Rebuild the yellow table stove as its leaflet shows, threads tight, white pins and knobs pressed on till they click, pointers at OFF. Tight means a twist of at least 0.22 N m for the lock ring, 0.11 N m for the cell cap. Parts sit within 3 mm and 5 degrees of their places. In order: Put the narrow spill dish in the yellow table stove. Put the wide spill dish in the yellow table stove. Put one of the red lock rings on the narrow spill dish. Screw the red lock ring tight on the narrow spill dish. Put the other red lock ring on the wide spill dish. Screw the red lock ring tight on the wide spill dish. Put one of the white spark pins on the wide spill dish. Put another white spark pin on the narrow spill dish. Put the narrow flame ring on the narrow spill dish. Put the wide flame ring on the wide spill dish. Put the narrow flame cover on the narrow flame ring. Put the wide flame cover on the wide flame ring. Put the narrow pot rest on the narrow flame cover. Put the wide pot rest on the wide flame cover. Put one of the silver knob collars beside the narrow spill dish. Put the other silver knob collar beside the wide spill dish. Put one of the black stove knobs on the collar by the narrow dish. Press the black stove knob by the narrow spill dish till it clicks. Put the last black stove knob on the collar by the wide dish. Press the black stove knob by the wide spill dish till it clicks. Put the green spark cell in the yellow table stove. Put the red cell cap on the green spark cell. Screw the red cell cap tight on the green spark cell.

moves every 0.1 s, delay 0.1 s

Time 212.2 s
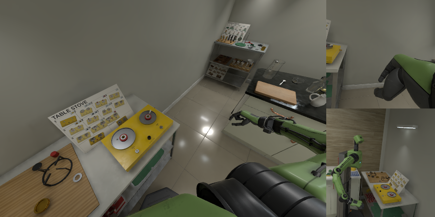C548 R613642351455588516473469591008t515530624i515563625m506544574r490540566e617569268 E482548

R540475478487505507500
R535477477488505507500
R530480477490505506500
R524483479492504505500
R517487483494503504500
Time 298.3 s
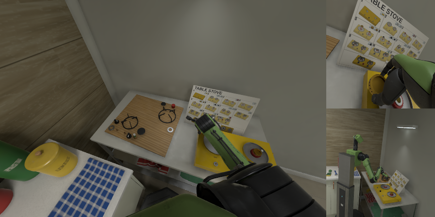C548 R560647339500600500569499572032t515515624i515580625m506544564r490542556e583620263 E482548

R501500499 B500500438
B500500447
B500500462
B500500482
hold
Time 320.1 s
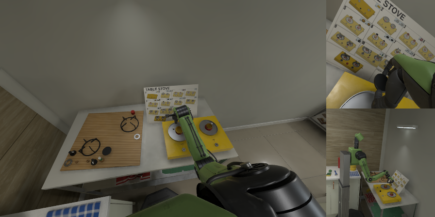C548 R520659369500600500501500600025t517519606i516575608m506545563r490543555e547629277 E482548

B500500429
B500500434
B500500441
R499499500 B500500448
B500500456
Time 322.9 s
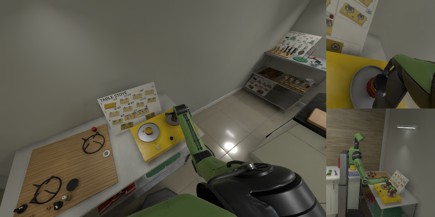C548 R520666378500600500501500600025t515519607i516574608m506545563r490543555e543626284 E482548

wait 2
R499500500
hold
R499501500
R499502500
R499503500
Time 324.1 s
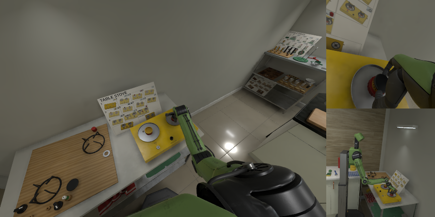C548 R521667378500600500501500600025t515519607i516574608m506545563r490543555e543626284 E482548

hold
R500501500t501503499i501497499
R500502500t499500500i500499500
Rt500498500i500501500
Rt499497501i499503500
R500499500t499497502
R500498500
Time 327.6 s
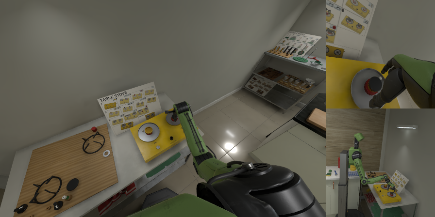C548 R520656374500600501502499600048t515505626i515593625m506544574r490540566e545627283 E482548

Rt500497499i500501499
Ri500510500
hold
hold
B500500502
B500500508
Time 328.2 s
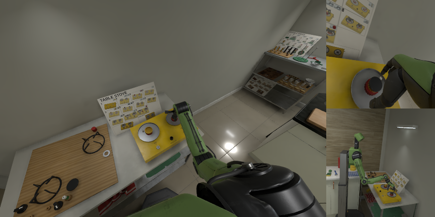C548 R520656374500600501502499600048t515504624i515590626m506544574r490540566e544627282 E482548

B500500517
B500500527
B500500536
R499500500 B500500545
R499500500500499500500 B500500553
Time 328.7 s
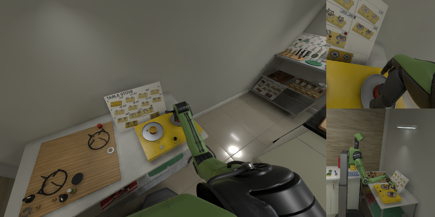C548 R520656374500600501502499600048t515504624i515590626m506544574r490540566e543627283 E482548

B500500560
R499500500 B500500566
R499500500 B500500572
B500500577
R499499500 B500500581
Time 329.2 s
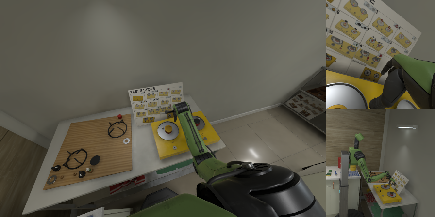C548 R520656374500600501502499600048t515504624i515590626m506544574r490540566e542627284 E482548

B500500584
B500500585
B500500586
B500500587
B500500585
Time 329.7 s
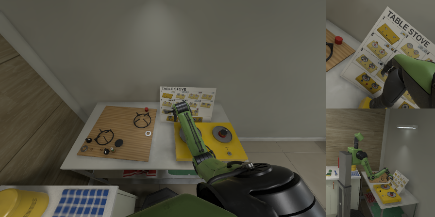C548 R519656374500600501502499600048t515504624i515590626m506544574r490540566e544627282 E482548

B500500583
B500500579
B500500575
B500500570
B500500563
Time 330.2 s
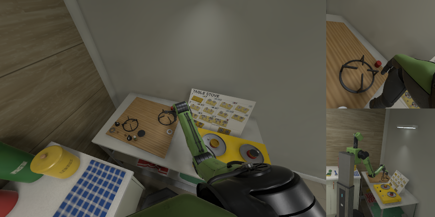C548 R520656374500600501502499600048t515504624i515590626m506544574r490540566e544627282 E482548

B500500556
B500500548
R501500499 B500500541
B500500532
B500500522
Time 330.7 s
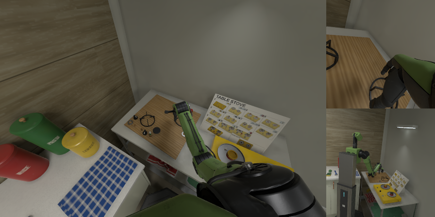C548 R520656374500600501502499600048t515504624i515590626m506544574r490540566e544627282 E482548

R501500500 B500500513
R501500500500501500500
hold
R500500500500500500500
hold
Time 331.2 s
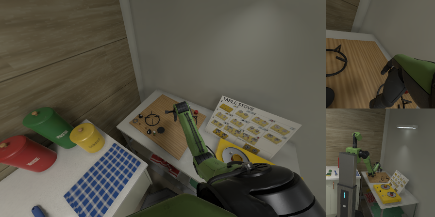C548 R520656374500600501502499600048t515504624i515590626m506544574r490540566e544627282 E482548

hold
R491500495500497500500
R481500490500493500500
R471500484500489500500
R465500481500486500500
R460501478500485500500
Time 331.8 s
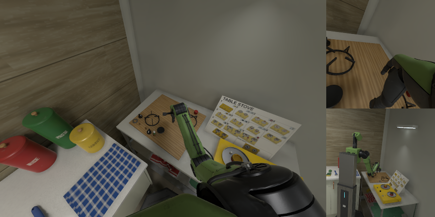C548 R513656371500600501493499600048t515504624i515590626m506544574r490540566e541628280 E482548

R459502478500484500500
R463509480500485500500
R470516484500488500500
R481522490
R491523495500497501500
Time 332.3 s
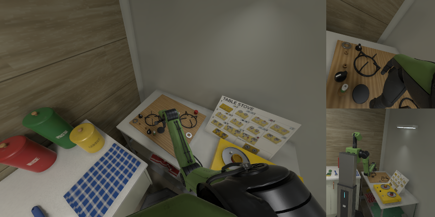C548 R495659361500600501468499595048t515504624i515590626m506544574r490540566e529631272 E482548

R498521499500499500500
R499516500
R500509500
hold
hold
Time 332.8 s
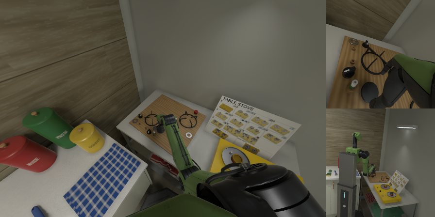C548 R493668359500600501465499594048t515504624i515590626m506544574r490540566e528632269 E482548

R500509499
R501519499500501500500
R501523499
R501521500
R500518500
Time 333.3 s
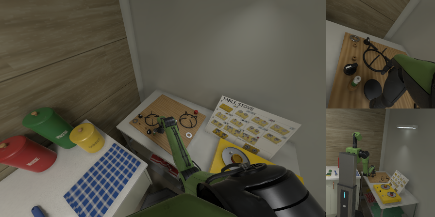C548 R493673359499600501466499594048t515504624i515590626m506544574r490540566e528632268 E482548

R500515499
R500512500
R500509500
R500505500
hold
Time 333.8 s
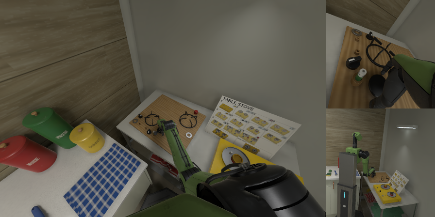C548 R493682359500600501466499594048t515504624i515590626m506544574r490540566e529632268 E482548

hold
Rt500506500i500497500
Rt500507500i500496500
Ri500496500
Rt500506500i500496500
Rt500505500i500496500
Rt500505500i500496500
Ri500501500
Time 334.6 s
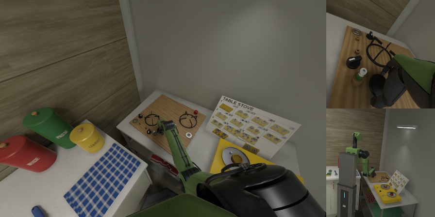C548 R493682359500600501466499594039t515510624i515585626m506544574r490540566e529632268 E482548

Rt500504500i500501500
Rt500504500
Rt500504500
Rt500504500
R499501501500500500500t500499500
Rt500505500i500495500r500500499
Rt501510500i501490500m500500497r500500497
R500499500t501514499i501487499
R500493500m500500497r500500497
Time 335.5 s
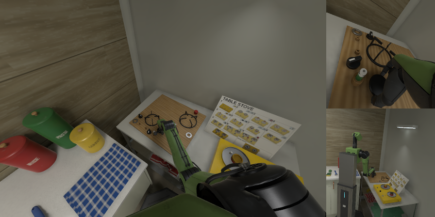C548 R493682359500600501466499594036t515512624i515584626m506544573r490540565e528632268 E482548

R500484501t501514499i501487499m500500497r500500497
R499472501t501514498m500500497
R500465500m500500497r500500497
R504458499500501500500m500500497r500501497
R510455497500503500500
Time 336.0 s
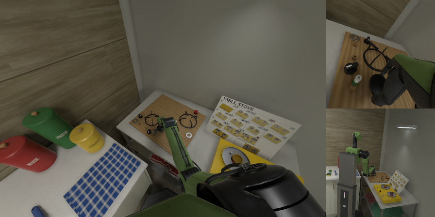C548 R493672359499600501466499594034t515514624i516583625m506544568r490540561e528632268 E482548

R524461493500507500500m500500497r500501497
R539472487500513500500
R551485483499517500500m500500497r500501498
R555494482499519500500
R555500482500519500500
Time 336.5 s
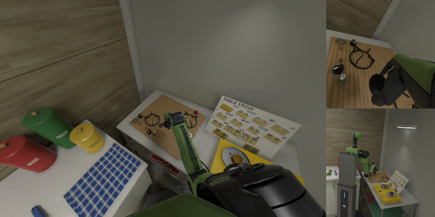C548 R508656354499600501482499598034t515514624i516583626m506544564r490541556e539633266 E482548

R553500483500519499500m500501499r500501500
R551500484500519499500
R549499485500520500500
R546500485500520500500
R544499486499520499500
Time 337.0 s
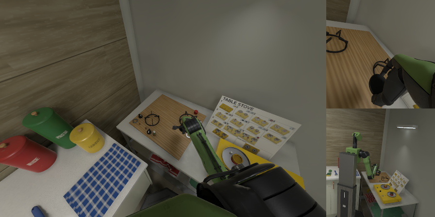C548 R535656346500600501517499599035t515514624i516583626m506545563r490543556e565630258 E482548

R542499487499520499500
R538499488500520499500
R534499489500520500500
R531499490500520500500
R528499491500519499500
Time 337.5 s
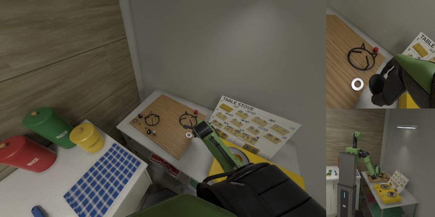C548 R555656339500600501550499586035t515514624i516583626m506545563r490543556e583622255 E482548

R524499492500518499500
R515499495500512499500
hold
hold
hold
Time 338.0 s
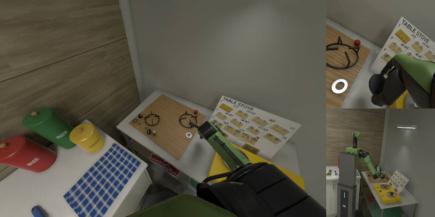C548 R565656336500600501570499572035t515514624i516583626m506545563r490543556e588618255 E482548

hold
hold
R499500500500500500500
R498500500
hold
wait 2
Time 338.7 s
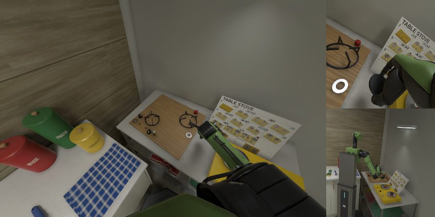C548 R565656336500600500570499572035t515514624i516583626m506545563r490543556e588618256 E482548

B500500497
B500500486
B500500469
R501500499 B500500452
B500500439
B500500431
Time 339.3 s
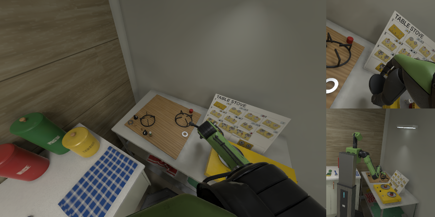C548 R565656336501600500570499572035t515514624i516583626m506545563r490543556e588618255 E482548

R500499499 B500500427
B500500428
B500500432
B500500442
B500500455
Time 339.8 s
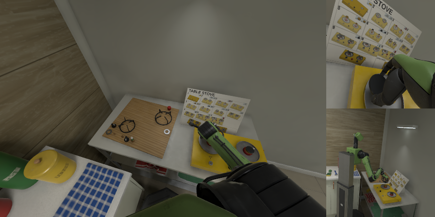C548 R565656336501600501570499572035t515514624i516583626m506545563r490543556e588618256 E482548

B500500471
R498499501 B500500487
Rt502513499i500487499
hold
hold
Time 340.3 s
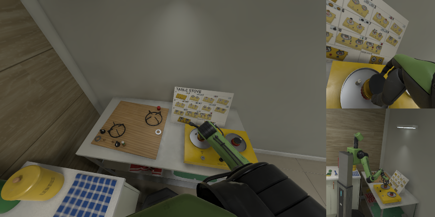C548 R564656336500600501569499572035t515514624i516583626m506545563r490543556e588618256 E482548

hold
hold
R498505501500495500500
R497510501500490500500
R497512500500490500500
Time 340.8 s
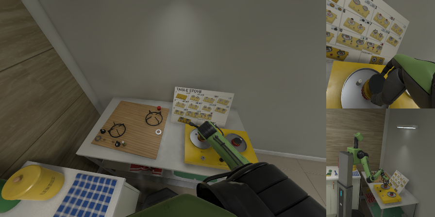C548 R564657336500600501568499573035t516514625i515583625m506545563r490543556e588618255 E482548

R499509500501493500500
R499506500t500513498
hold
hold
hold
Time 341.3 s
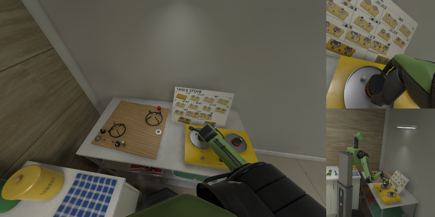C548 R564661336501600501560499580035t516514625i515583625m506545563r490543556e589618253 E482548

hold
R500500500500500500500
R500501500
R500503500500499500500
R499503500500498500500t499513498i502487499
R499503499500498500500
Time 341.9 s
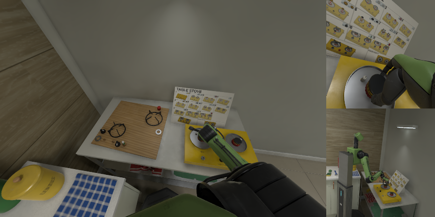C548 R564662337500600501559499580035t515514624i515583625m506545563r490543556e589618252 E482548

hold
hold
R500500500
hold
Rt501510499i500490499
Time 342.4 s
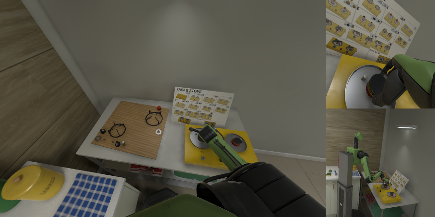C548 R564662336500600501558499581035t514514624i516583626m506545563r490543556e589618252 E482548

R500501500500499500500t501503500i500497500
R500502500t500499500i500501500
Rt500498500i500502500
Rt499497500i500503500
R500495500500503500500t500496500i500504500
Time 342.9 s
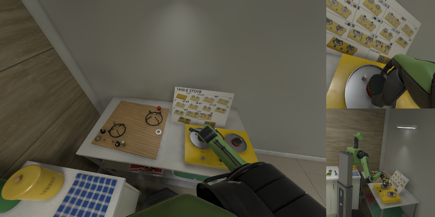C548 R564663337500600501557499582038t514512624i516585625m506545563r490543556e589618252 E482548

R500489499499506500500t501492500i500506500m500499505r500498504
R500483500499510500500i500503500m500499506r500499505
R499480500499512500500m500501507r500499505
R499479500500512500500m500500506r500499506
R500480500500511500500m500500505
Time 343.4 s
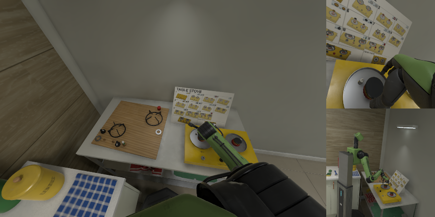C548 R564657336500600500567500574047t515504624i516590625m506544568r490541561e587618255 E482548

R501487500500507500500i499500500m500499504r500499504
hold
R500499500
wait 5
R501500500
hold
R500500500
hold
Rt500499500i501500500m500500501
Rt500496501i502505501m499501512
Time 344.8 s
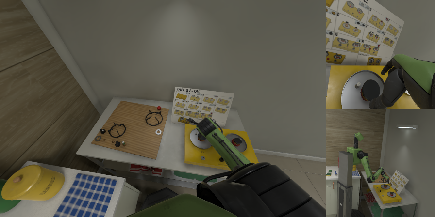C548 R564652336500600500574500567048t515504624i515590625m506544574r490540566e586618259 E482548

Rt500490500i505510500m498514535
Rt500487499i506510500m499537547
Rt500488498i507510498m501558538
Rm502545518
Rm502528502
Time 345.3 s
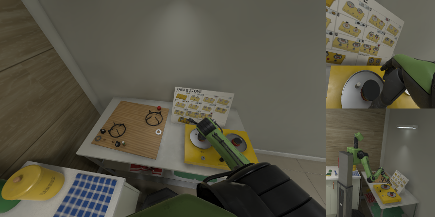C548 R564652336500600500574500567083t515491624i521602625m505576622r490540566e586618259 E482548

Rm500512499
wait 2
Rm500501500
hold
B500500503
B500500512
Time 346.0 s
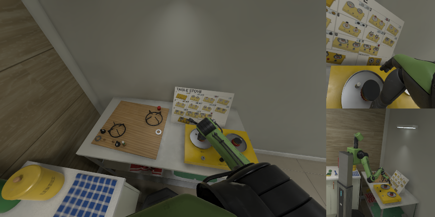C548 R564652336500600500574500567096t515488623i523602625m506606625r490540566e586618259 E482548

B500500526
B500500541
R499500501 B500500554
B500500564
R499500501 B500500571
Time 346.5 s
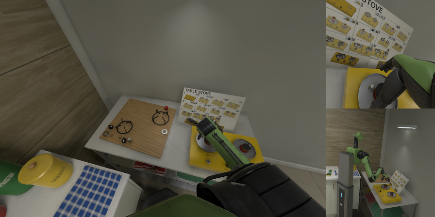C548 R564652337500600500574500567096t515488623i523602625m506606625r490540566e586618259 E482548

B500500576
R499499500 B500500579
B500500579
B500500576
B500500569
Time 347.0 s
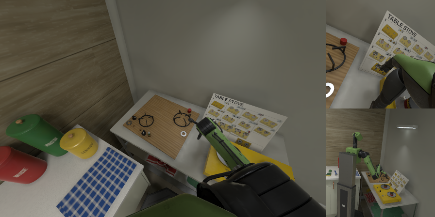C548 R564652337500600500574500567096t515488623i523602625m506606625r490540566e586619259 E482548

B500500560
B500500550
B500500537
B500500523
R501500499 B500500509
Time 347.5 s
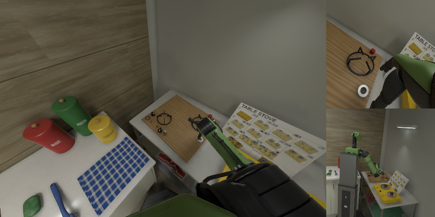C548 R564652337500600500574500567096t515488623i523602625m506606625r490540566e586619259 E482548

hold
hold
hold
hold
R498500501500499500500t501501500i500501499m500499500
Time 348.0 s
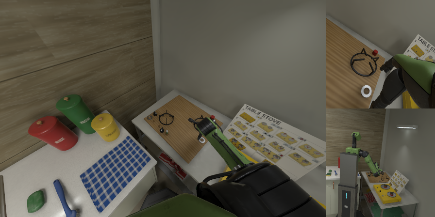C548 R564652337500600500574500567096t515488623i523602625m506606625r490540566e586618259 E482548

R493500507500493500500t500509502i500493500m500491500
R486500514500487500500t500513501i500491500m500488500
R480500520500484500500t500515501m500488500
R476500524500483500500t500512500i500492499m500488500
R472500528500482500500t500512500i500490500m500488500
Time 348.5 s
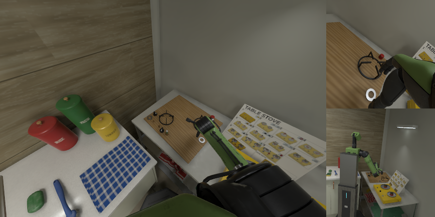C548 R559652342500600500563500577079t515500624i523593626m506595625r490540566e582621261 E482548

R469500530500481500500t500513500i500489500m500488500
R467500533500481500500t500512500i500489500m500488500
R465500535501482500500t500510500i500489500m500488500
R462500537501483500500t500509500i500488500m500488500
R461500538500483500500t500509500i500488500m500488500
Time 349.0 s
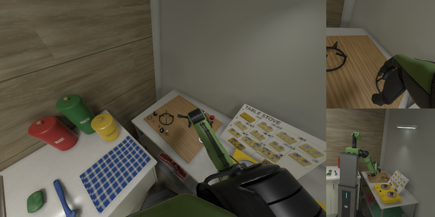C548 R545652356500600499538500593048t515516624i523579626m506579625r490540566e566626271 E482548

R461500539500484500500t500509500i500494500m500495500
R461500538501485500500t500503500i500495500m500495500
R462501536501487501500t500504500
R465503534501488500500t501506498i500494499m500495499r500500499
R471510529500490500500t500502500i500499500m500499500r501500500
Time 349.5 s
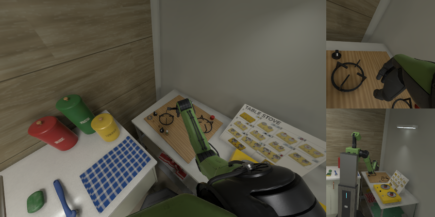C548 R523652377500600500508500600024t515527625i523566626m506565625r490540566e546625286 E482548

R477518522500492500500r500500501
R487524513r500500501
R496525504501498501500
R501522500501499500500
R501518499
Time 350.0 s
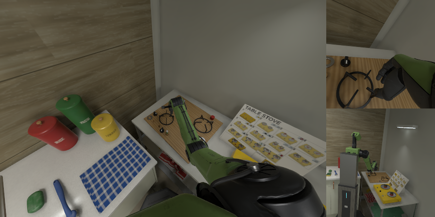C548 R514661387500600499496501600021t515529625i523565626m506564625r490540566e537621293 E482548

R500510500
hold
hold
hold
R501506500
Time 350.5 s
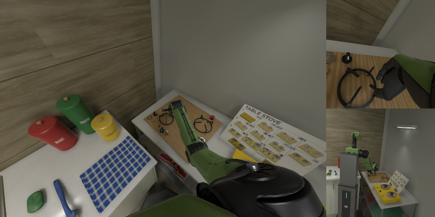C548 R514666387500600500495500600021t515529625i523565626m506564625r490540566e537622292 E482548

R501512500500500500500
R500515500
R500513500
R500510500
R500507499
